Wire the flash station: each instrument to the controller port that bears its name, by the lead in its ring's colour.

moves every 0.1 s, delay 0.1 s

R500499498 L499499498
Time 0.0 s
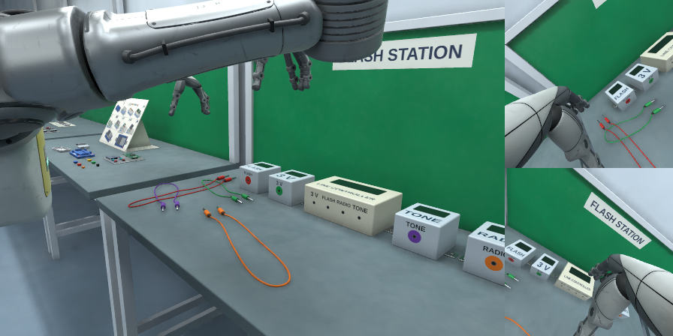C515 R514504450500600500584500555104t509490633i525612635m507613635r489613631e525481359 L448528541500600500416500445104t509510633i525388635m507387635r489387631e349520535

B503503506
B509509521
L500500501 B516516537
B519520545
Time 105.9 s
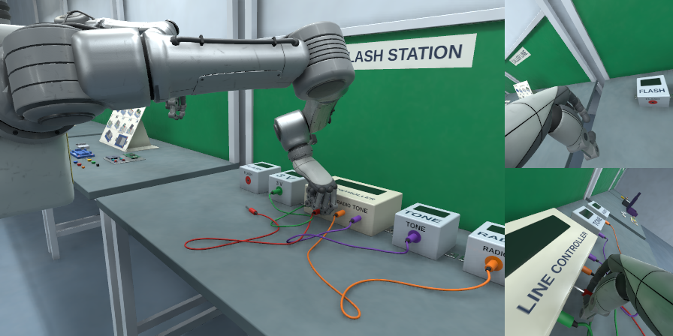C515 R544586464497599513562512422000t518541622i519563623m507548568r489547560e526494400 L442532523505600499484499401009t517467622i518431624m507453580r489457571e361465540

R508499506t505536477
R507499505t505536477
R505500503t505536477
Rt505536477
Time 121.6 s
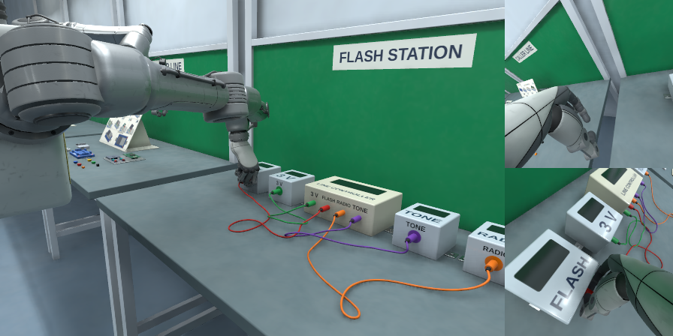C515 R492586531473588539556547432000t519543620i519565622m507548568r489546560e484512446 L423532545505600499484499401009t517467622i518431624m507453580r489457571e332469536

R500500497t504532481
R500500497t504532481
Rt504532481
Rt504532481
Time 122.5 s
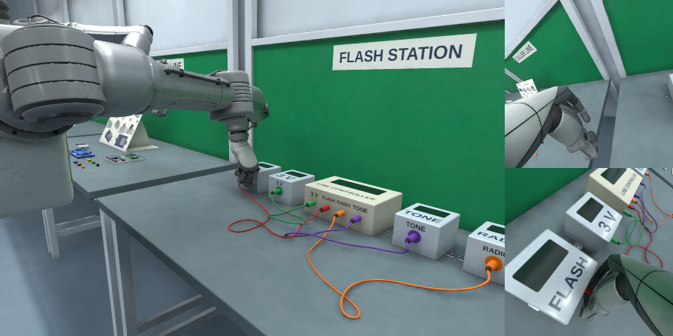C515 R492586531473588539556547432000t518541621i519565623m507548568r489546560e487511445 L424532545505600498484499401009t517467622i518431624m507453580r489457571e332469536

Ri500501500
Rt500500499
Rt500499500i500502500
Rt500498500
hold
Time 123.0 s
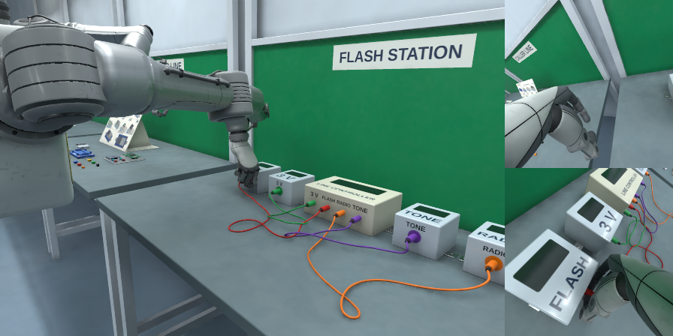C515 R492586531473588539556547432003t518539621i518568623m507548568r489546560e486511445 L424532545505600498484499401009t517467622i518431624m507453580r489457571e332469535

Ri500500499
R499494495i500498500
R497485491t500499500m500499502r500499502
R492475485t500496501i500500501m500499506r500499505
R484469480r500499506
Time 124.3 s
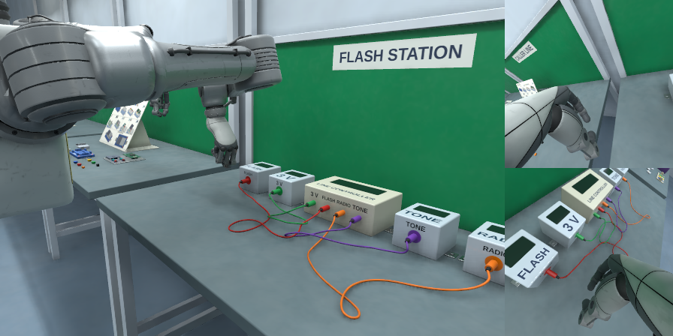C515 R475565516474588540556547432008t517533622i518569623m506547580r489543571e501494435 L424532545505600498484499401009t517467622i518431624m507453580r489457571e332469535

hold
hold
R498496497t499496500i499504500
R496492495t499492500i499508500
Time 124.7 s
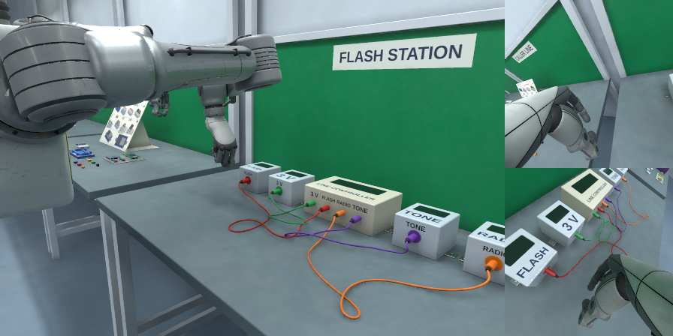C515 R475565516473588539556547432009t517533622i518569623m506547580r489543571e500494435 L424532545505600498484499401009t517467622i518431624m507453580r489457571e332469536

R495488494t498489500i498510500
R494486493t498489501i498511501
R493485493t498489504i499511504
R493485493t498489507i500511507
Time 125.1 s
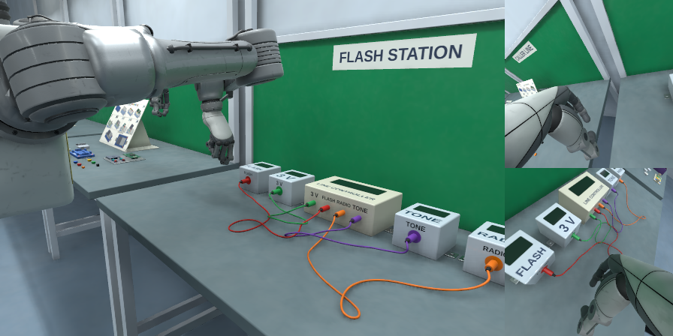C515 R472560514473588539556547432027t515521622i516581624m506547580r489543571e501491434 L424532545505600498484499401009t517467622i518431624m507453580r489457571e332469535

R494487494t497490509i500508509
R495489495i500507507
R497493496t499496503
R499496497t500500501
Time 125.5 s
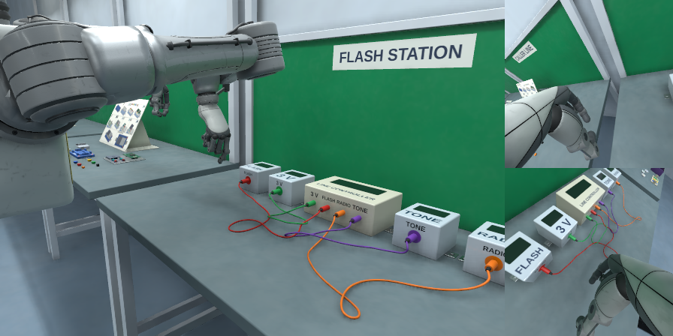C515 R470555512473588539556547432044t512510632i516593634m506547580r489543571e502488433 L424532545505600498484499401009t517467622i518431624m507453580r489457571e332469535

R499498498t500499500
hold
Rt500499500
hold
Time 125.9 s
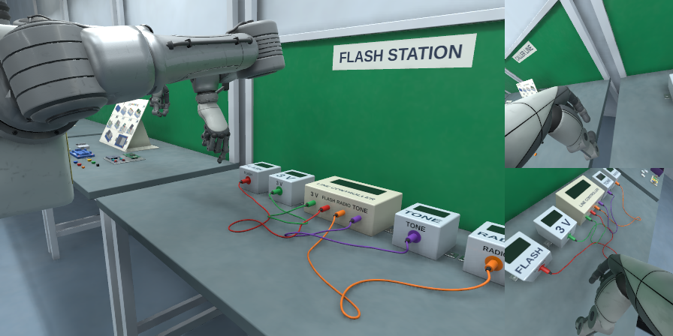C515 R470555512473588539556547432045t512509632i516594635m506547580r489543571e502487433 L424532545505600498484499401009t517467622i518431624m507453580r489457571e332469536

hold
hold
hold
hold
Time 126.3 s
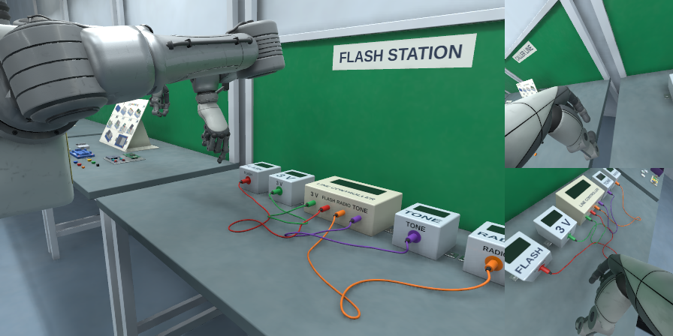C515 R470555512473588539556547432046t512509633i516594635m506547580r489543571e502487433 L424532545505600498484499401009t517467622i518431624m507453580r489457571e332469536

hold
hold
hold
hold
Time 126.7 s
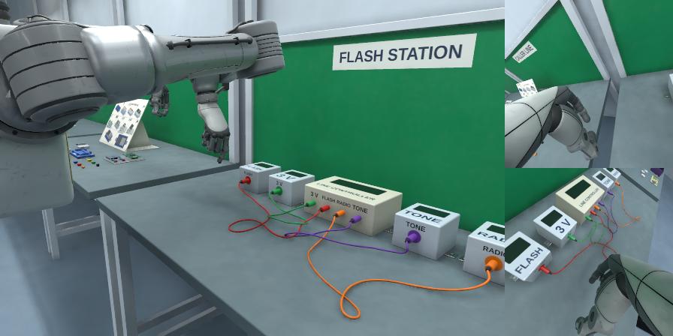C515 R470555512473588539556547432046t512509633i516594635m506547580r489543571e502487433 L424532545505600498484499401009t517467622i518431624m507453580r489457571e332469536

done
